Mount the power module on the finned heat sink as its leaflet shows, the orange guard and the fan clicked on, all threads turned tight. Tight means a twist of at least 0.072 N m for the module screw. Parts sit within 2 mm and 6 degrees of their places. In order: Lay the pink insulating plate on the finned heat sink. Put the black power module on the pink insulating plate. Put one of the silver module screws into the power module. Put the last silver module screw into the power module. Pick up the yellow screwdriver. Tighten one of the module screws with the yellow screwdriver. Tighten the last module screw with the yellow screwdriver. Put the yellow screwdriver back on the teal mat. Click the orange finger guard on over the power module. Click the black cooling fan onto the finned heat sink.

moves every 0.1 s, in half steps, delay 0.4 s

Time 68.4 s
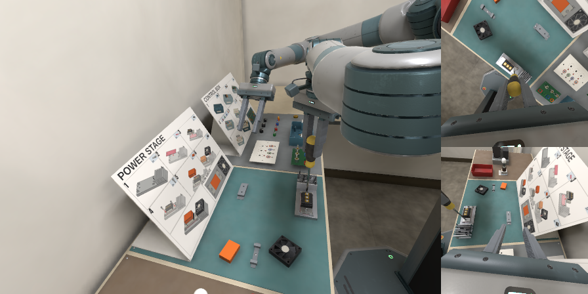C530 R514594435468577444413500550048e602545526 L557594392500600500447500585029e544522308

L503502497500658500500e499484501
L503502497500660500500
L503502497500662500500
L501502499500662500500
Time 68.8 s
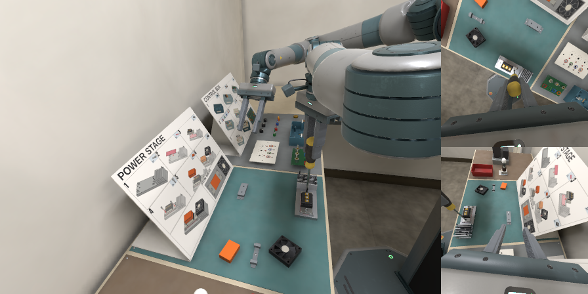C530 R514594435468577444413500550048e602545526 L557595392500600500479500598029e544522308

L501502499500662500500
L501502499500662500500
L503502497500660500500e500490503
L503502497500660500500
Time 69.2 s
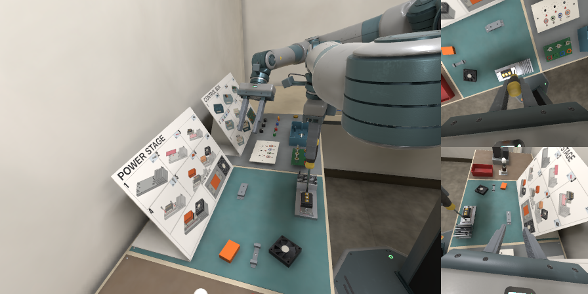C530 R514594435468577444413500550048e602545526 L557595391500600500559500581029e544520308

L503502497500662500500
L503502497500662500500
L501502499500662500500
L501502499500660500500
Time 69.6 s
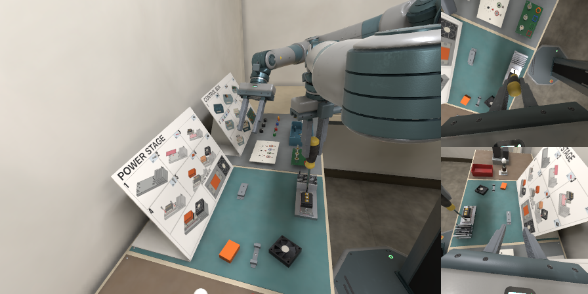C530 R514594435468577444413500550048e602545526 L557595392500600500598500519029e544518308

L501502499500660500500
L501502499500660500500
L503502497500662500500
L503502497500662500500
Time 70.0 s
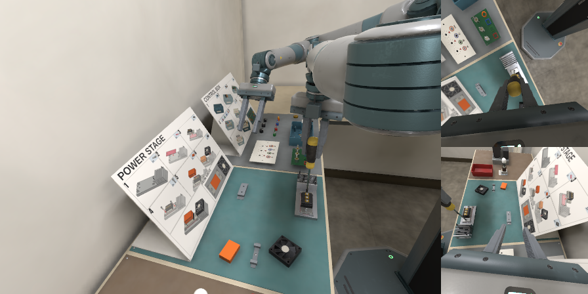C530 R514594435468577444413500550048e602545526 L557595391500600500572500431029e544517308

L503502497500662500500
L504502499500660500500
L504502499500658500500
L504502499500622500500
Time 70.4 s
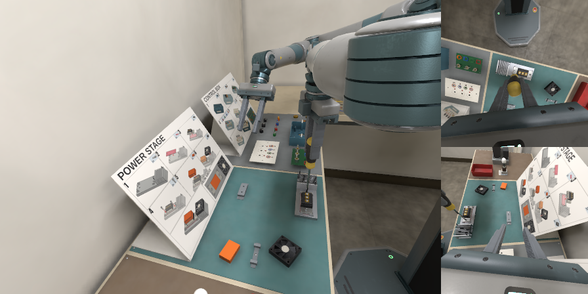C530 R514594435468577444413500550048e602545526 L557595392500600500496500400029e544515308

L504502499500578500500
hold
hold
hold
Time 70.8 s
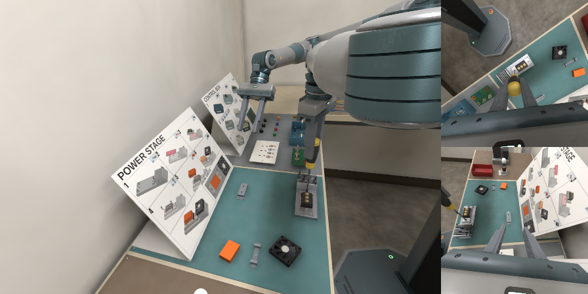C530 R514594435468577444413500550048e602545526 L557595392500600500423500436029e544515308

hold
L503496497500494500500e501492504
L501490499500480500500
L501488499500442500500
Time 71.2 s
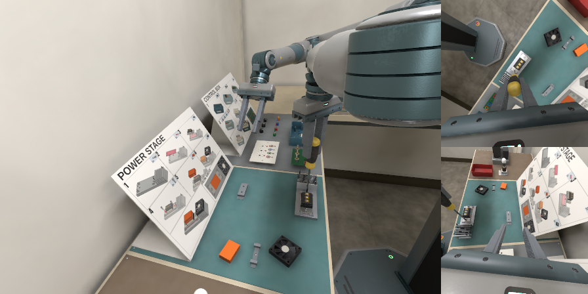C530 R514594435468577444413500550048e602545526 L557595392500600500410500456029e544514309

L501488499500400500500
L503494497500366500500
L503496497500350500500
L503498497500344500500
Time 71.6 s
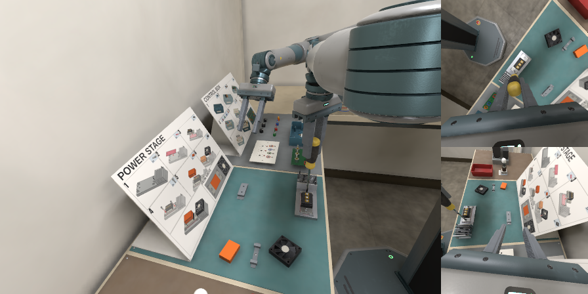C530 R514594435468577444413500550048e602545526 L557595392500600500411500454029e544514309

L503498497500342500500
L503498497500342500500e500504503
L503498497500342500500
L501498499500342500500
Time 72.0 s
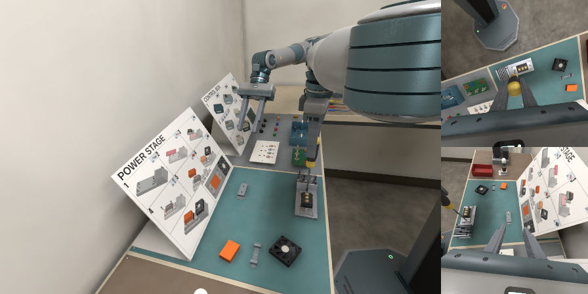C530 R514594435468577444413500550048e602546526 L557594392500600500461500408029e544513309

L501498499501340501500
L501498499501340501500
L503498497501340501500
L503498497500342500500e500506500
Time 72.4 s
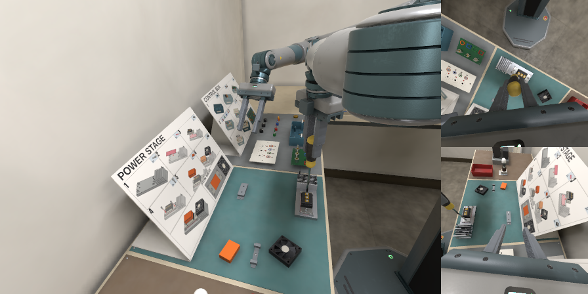C530 R514594435468577444413500550048e602545526 L557594391500600499542500409029e544514309

L503498497500342500500
L503498497500342500500
L504498499500342500500
L504498499500340500500
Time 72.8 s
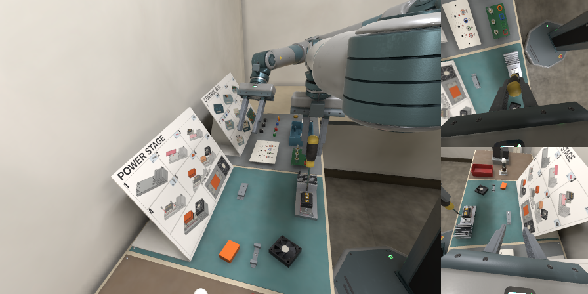C530 R514594435468577444413500550048e602545526 L557594392500600500592500461029e544515308

L503498500500340500500
L501498499500340500500e500504500
L501498499499342501500
L503498497499342501500
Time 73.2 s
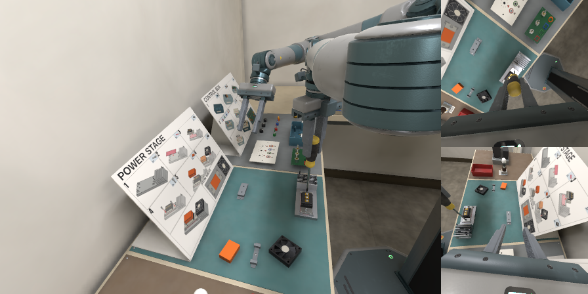C530 R514594435468577444413500550048e602545526 L557594391500600500591500542029e544516308

L503498497499342501500
L503498497501346501500
L503504497501382501500
L503508497500434500500
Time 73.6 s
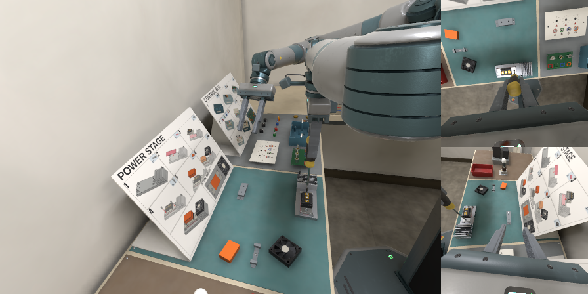C530 R514594435468577444413500550048e602545526 L557594392501600500519500598029e544517308

L503510497500512500500
L501506499500578500500
L501504499500626500500
L501502499500648500500
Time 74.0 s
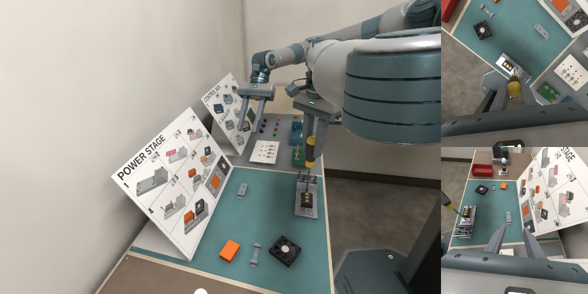C530 R514594435468577444413500550048e602545526 L557594392500600500447500585029e544519308

L501502499500658500500e500490506
Re497504497 L503502497500660500500
L503502497500662500500
L503502497501662501500e500492503
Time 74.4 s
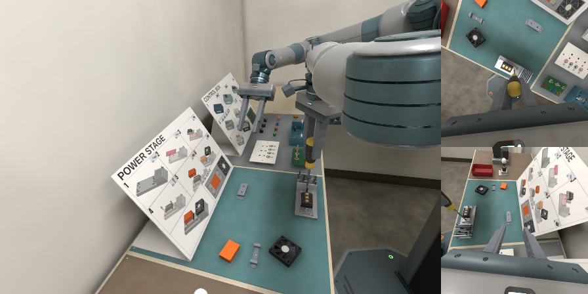C530 R514594435468577444413500550048e602545526 L557595392500600500470500595029e544520308

L503502497500662500500
L501502499500662500500
L501502499500660500500
L501502499500660500500
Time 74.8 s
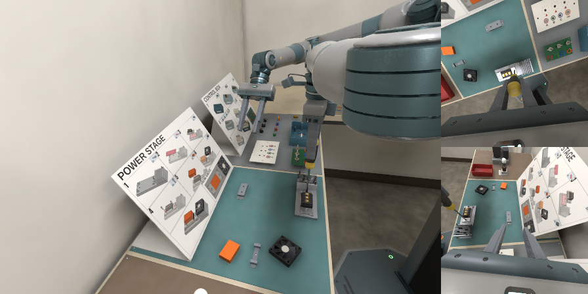C530 R515594435468577444413500550048e602545526 L557595392500600500559500581029e544518308

L501502499500662500500
L503502497500662500500e499492499
L503502497500662500500
L503502497500662500500
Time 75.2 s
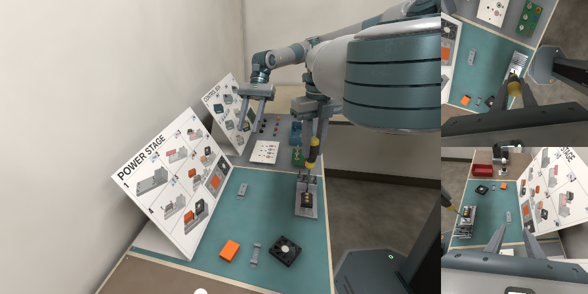C530 R514594435468577444413500550048e602545526 L557595392500600499600500509029e544516309

L501502499500662500500
L501502499500662500500
L501502499500660500500
L501502499500660500500
